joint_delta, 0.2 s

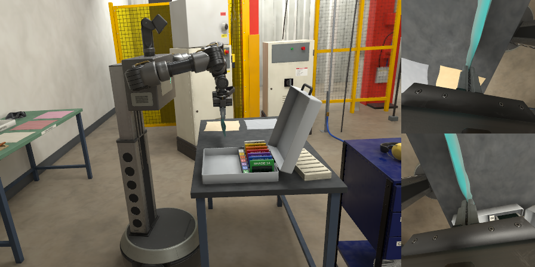R joints 102 -12 -108 91 -69 11 95, 437 75 185, 0 0 -100, 99 15 0, 2. L joints 107 42 -118 131 -70 -1 95, 404 279 184, 0 0 -100, -99 -16 0, 3. Torso joints 793. Base. Camera 644 -1669 662, -19 93 -31, 98 18 -6

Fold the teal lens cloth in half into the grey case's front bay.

R507499496501505507502498 L505501502501498506501503 T499
